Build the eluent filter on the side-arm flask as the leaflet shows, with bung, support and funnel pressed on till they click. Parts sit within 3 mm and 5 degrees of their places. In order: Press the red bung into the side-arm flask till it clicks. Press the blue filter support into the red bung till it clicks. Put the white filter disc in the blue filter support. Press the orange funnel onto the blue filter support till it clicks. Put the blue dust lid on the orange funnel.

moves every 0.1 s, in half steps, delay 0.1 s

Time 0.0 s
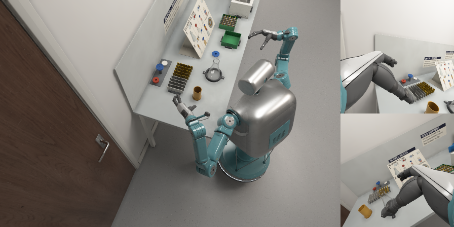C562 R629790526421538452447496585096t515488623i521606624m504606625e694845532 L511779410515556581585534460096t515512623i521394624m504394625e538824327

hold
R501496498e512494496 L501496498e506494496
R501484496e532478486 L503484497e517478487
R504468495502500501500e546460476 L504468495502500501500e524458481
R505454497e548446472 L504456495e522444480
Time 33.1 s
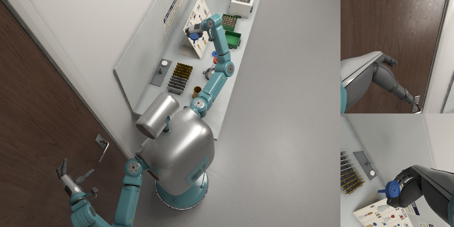C562 R530771527506592538403496524050t514514624i524578625m507579625e570779465 L395732308502556582590534474096t515512623i521394624m504394625e433782242

R603496470500536500500
R601514469500534500500e581490418
R595536469499532497500e575494409
R586556470498530499500t504530493e569500401
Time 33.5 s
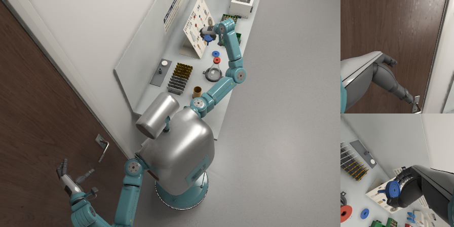C562 R552771521515592536412496547050t514514624i524578625m507579625e585777452 L395732308502556582590534474096t515512623i521394624m504394625e433782242

R572572476500526500500e557508405
R555580481499522502500
R535580489500516500500
R518568496500510500500
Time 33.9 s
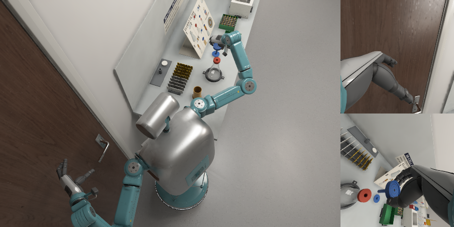C562 R566786516521592532422496563050t515514624i524579625m507579625e597779433 L395732307502556583590534474096t515512623i521394624m504394625e433782242

R509550499
R503532499500502500500
R500520500
R500510500
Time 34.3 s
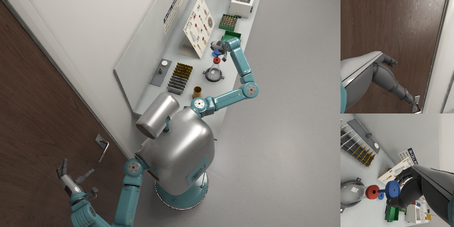C562 R568796515523592532424496565050t515514624i524579625m507579625e600781426 L395732308502556582590534474096t515512623i521394624m504394625e433782242

hold
R500500500
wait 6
R502502501496500501500t504542487i497477495m499479494
R503504499493500502500t505547483i497474494m499477493
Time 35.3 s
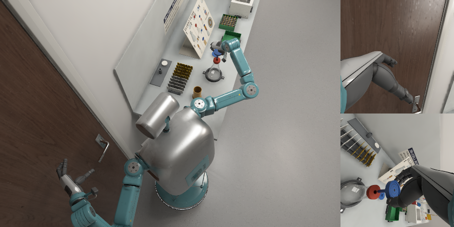C562 R568797516523592532424496565050t515514624i524579625m507579625e600781426 L395732308502556582590534474096t515512623i521394624m504394625e433782242

R503504499493500502500t505550482i497472493m499474492
R503506499495500503500t505549481
R501506498
R500508500
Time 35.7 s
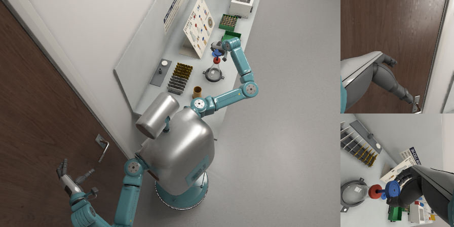C562 R568798515522594527424498565049t515514625i525578625m506578625e600780427 L395732308502556582590534474096t515512623i521394624m504394625e433782242

R500514500
R500524500
R500526500
R500528500
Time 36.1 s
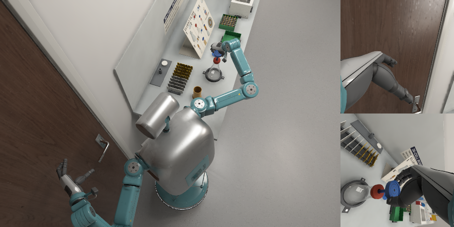C562 R568801515521594527424498565049t515514624i525578625m506578625e600781426 L395732308502556582590534474096t515512623i521394624m504394625e433782242

R500528500
R500528500
R500526500
R501526498
